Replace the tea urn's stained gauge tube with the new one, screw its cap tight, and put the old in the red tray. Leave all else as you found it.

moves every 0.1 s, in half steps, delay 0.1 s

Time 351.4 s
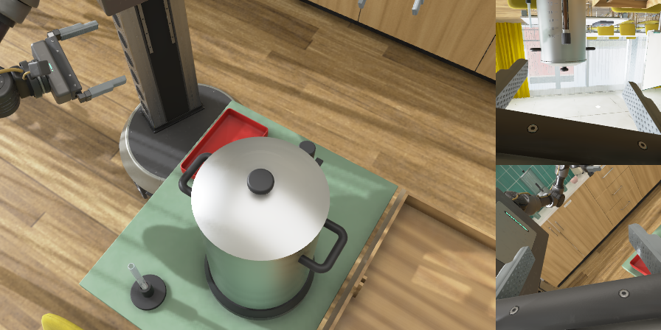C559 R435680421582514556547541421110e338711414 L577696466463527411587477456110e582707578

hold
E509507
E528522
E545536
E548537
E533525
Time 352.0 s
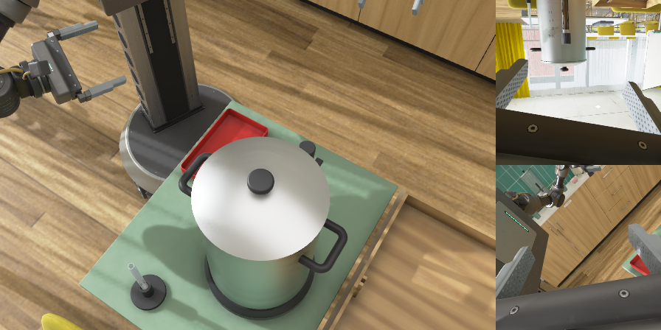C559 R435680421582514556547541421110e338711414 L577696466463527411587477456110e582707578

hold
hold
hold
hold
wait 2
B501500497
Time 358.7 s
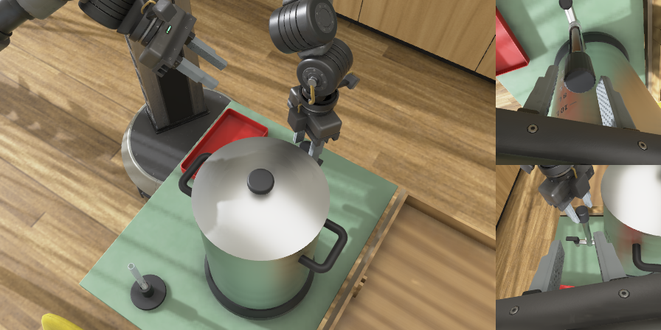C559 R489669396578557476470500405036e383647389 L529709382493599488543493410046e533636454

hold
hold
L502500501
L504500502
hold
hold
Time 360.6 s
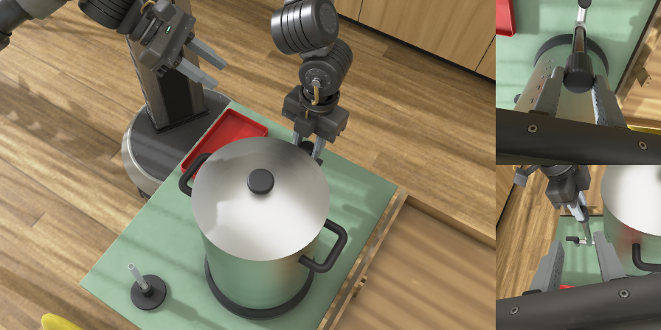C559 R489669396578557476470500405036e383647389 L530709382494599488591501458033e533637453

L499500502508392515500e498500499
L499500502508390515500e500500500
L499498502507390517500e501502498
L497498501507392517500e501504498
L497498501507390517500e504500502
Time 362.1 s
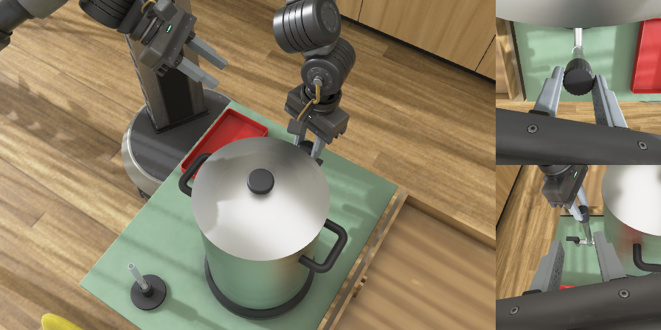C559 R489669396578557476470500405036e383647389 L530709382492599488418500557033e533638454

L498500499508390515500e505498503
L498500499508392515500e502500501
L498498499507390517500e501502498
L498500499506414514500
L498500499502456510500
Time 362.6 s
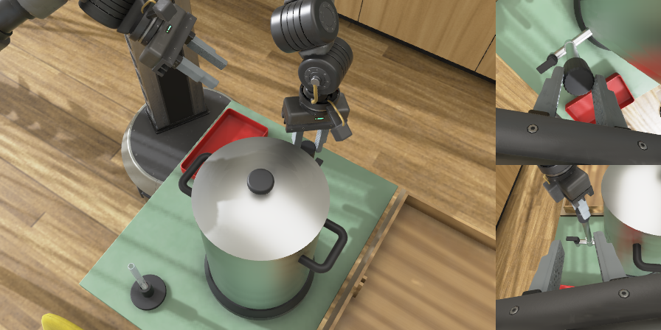C559 R489669396578557476470500405036e383647389 L530709382494599488407490465033e533638453

hold
hold
hold
L498500499498500504514
L498500499498500504510
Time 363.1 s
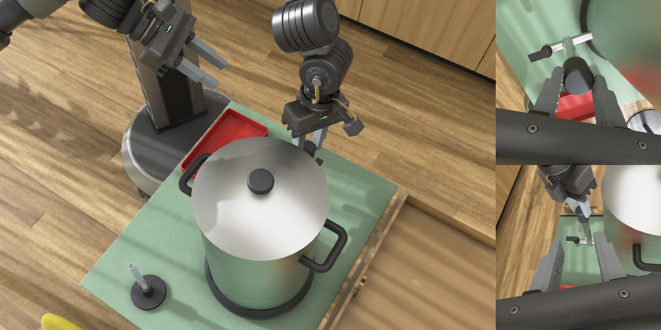C559 R489669396578557476470500405036e383647389 L530709382493599488411488455039e533638453

hold
hold
L500500500500506500500
L500500500498542495500
L500500500494582490500e504476511
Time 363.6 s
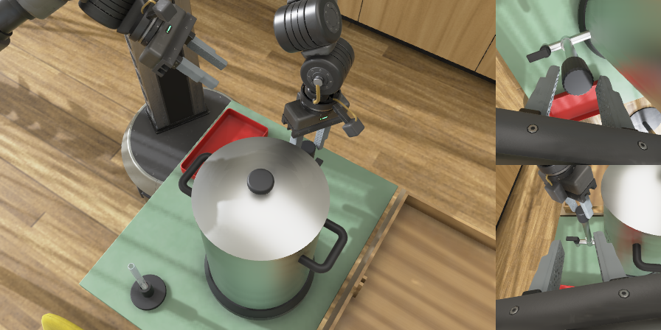C559 R489669396578557476470500405036e383647389 L530709382492599488407488465043e534638453

L500500500491604487500
L501498503491606487500
L499498502493606488500
L500498500493606488500
L500500500493606488500e498494504
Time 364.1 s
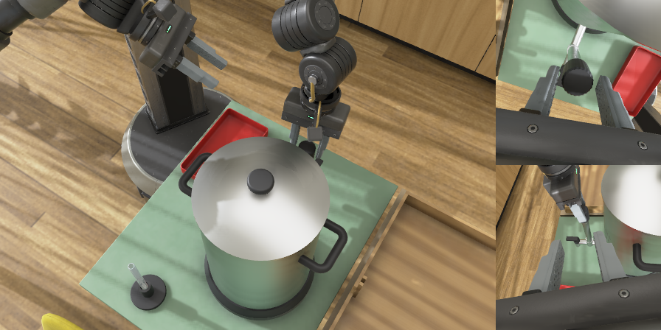C559 R489669396578557476470500405036e383647389 L530709382492599489417499556043e533632456

L500500500490606489500e503502499
L502500501490608489500e503502499
L502500501491606487500e500500500
L502500501491606487500
L497500501493608488500e495502497
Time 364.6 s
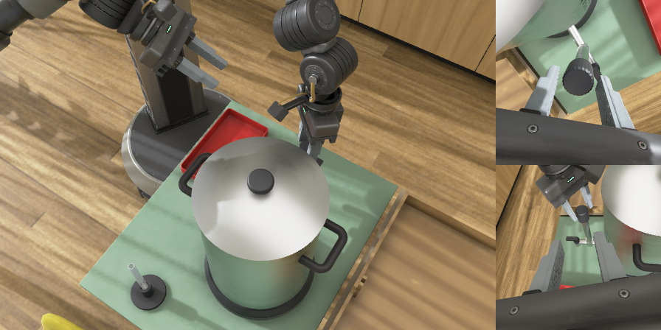C559 R489669396578557476470500405036e383647388 L530709382491599489498511599043e533631456

L499498502493606488500e495506496
L500500500491606487500
L501500498491606487500e497496501
L502500501491608487500e499504497
L499500502493606488500e499506497
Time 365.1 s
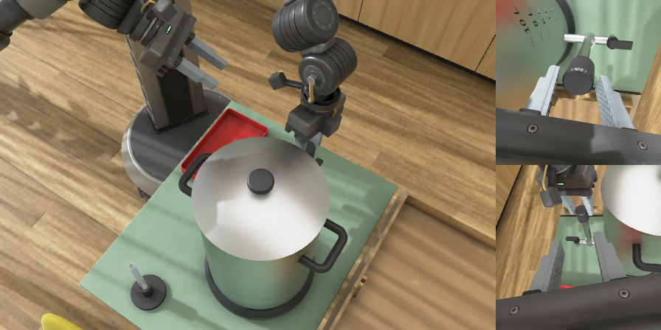C559 R489669396578557476470500405036e383647389 L530709382492599489581513557043e533632456

L500500500493606488500e500502500
L500498500491608487500e502498501
L500500500491606487500e502500501
L500500500493606488500
L500500500493608488500e499496502
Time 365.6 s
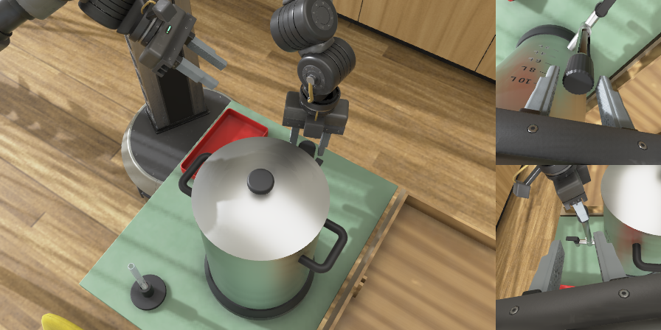C559 R489669396578557476470500405036e383647389 L530709382493599489597504476043e533632456

L502498501491608487500e506500501
L502500501492606489500e506502501
L502500501493606488500e504500502
L499500502493600488500e502500501
L499500502495564493500
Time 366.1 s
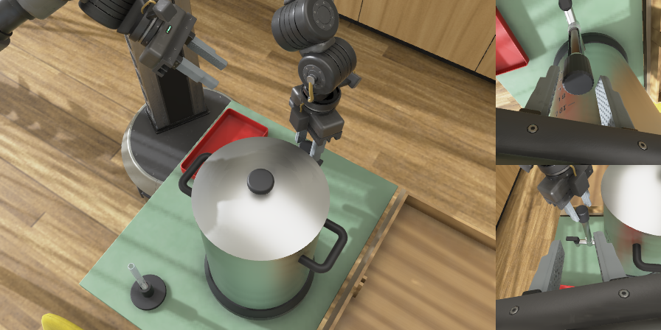C559 R489669396578557476470500405036e383647388 L530709382493599488536491407043e533631456

L500500500499526497500
hold
hold
hold
L499500502500498500460
L499500502500500500460
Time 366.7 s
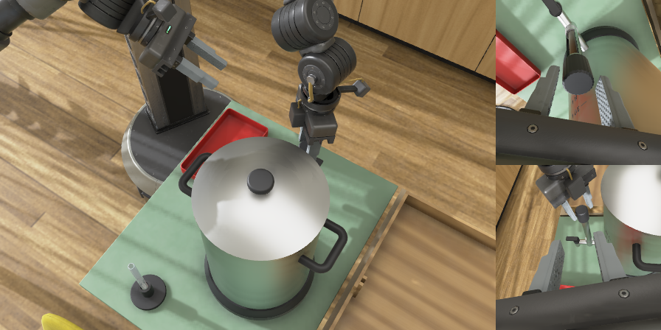C559 R489669396578557476470500405036e383647389 L530709382493599489516490402043e533631456

L500498500500500500460
L500500500500500500466
hold
hold
L500500500501476503500
L500498500503436508500
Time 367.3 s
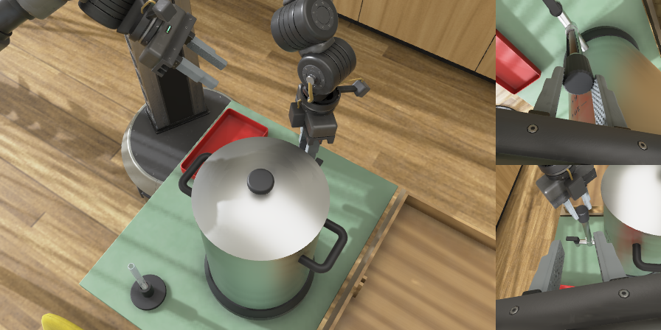C559 R489669396578557476470500405036e383647389 L530709382493599489516490402033e533631456

L500498500506406512500
L500500500507396512500
L500500500509394513500
L499500502509394513500
L499500502508392515500e496512494
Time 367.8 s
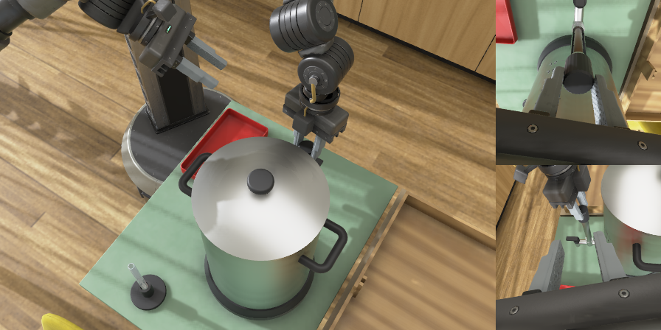C559 R489669396578557476470500405036e383647389 L530709382494599488586500448033e533637454

L499500502508392515500e500500500
L499500502508392515500
L499498502508394515500e498500499
L499498502507394517500e502496501
L499498502507394517500e504498502
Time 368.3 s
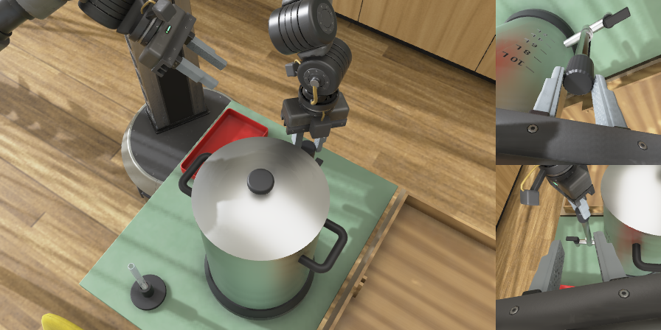C559 R489669396578557476470500405036e383647389 L530709382494599489594509532033e532637453

L500498500507394517500e505502503
L500498500506392516500
L500498500506392514500e511500505
L500498500506394514500
L500498500506394514500e513496506
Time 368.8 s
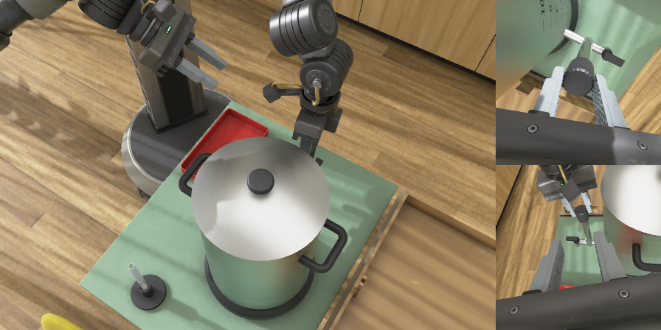C559 R489669396578557476470500405036e383647389 L530709382492599490517511598033e532638453

L500498500506392514500e513496506
L500498500507392512500e507498503
L501498503507394512500e504498500
L499500502509394513500e504498502
L499498502509394513500e502500501
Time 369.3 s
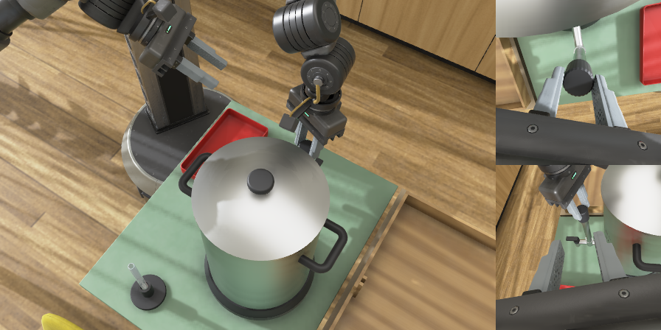C559 R489669396578557476470500405036e383647389 L530709382492599488429503570033e534637454

L499498502509392513500e500500500
L499498502508392515500e502498501
L499498502508394515500e500500500
L499498502509394518500e500504500
L499498502506416516500
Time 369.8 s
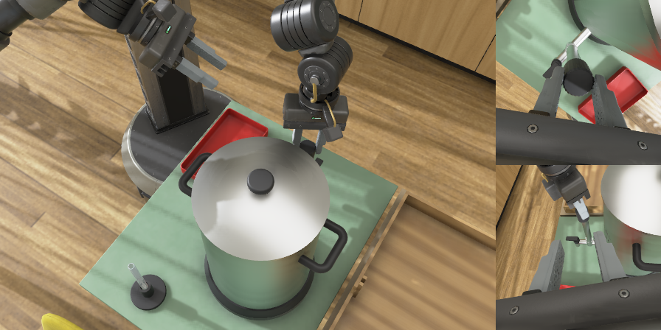C559 R489669396578557476470500405036e383647389 L530709382494599488401493491033e534637454

L499498502502458510500
L499498502499488506500
hold
hold
L499498502498500504514
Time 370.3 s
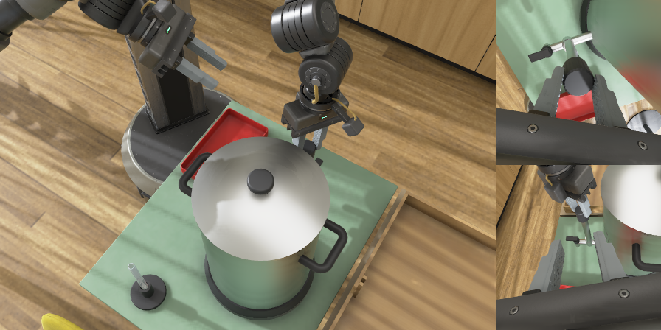C559 R489669396578557476470500405036e383647389 L530709382494599488411489455033e533638453

L500498500498500504511
hold
hold
hold
hold
L500502500499524497500
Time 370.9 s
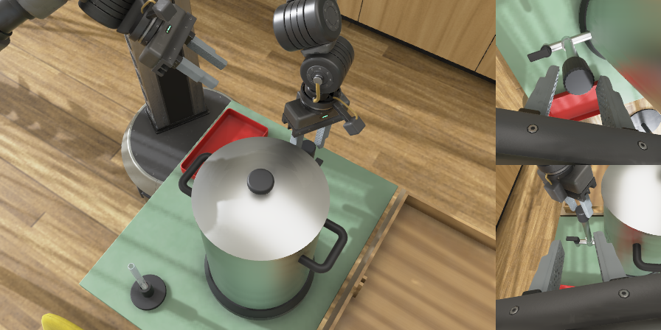C559 R489669396578557476470500405036e383647389 L530708382492599487412487455044e534638454

L499500502496564494500
L497498501492594489500
L500498500491604487500e503470512
L500500500491606487500
L499500502493606488500
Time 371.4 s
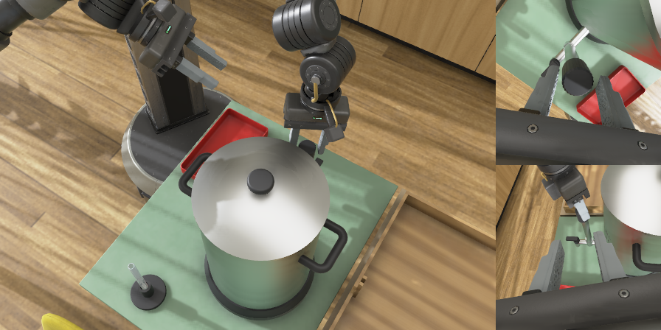C559 R489669396578557476470500405036e383647389 L530709382492599488402494520044e534633456

L499500502493608488500e496488503
L500498500493606488500e497496501
L500500500491606487500e498500499
L502500501491606487500e498502499
L500500500493608488500
